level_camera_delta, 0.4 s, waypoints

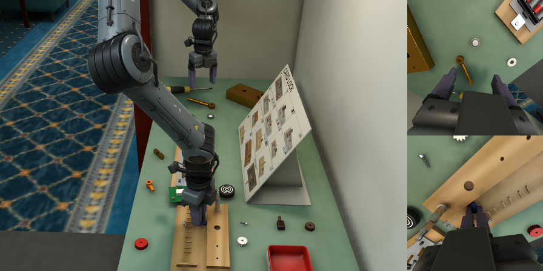R 3 828 860, 0 100 0, -49 0 -87, 11. L 11 717 1483, 0 100 0, -88 0 -48, 77. Base. Camera 849, 1 54 84, 100 -2 0

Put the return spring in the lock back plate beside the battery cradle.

R500484505500496500497 L500500500
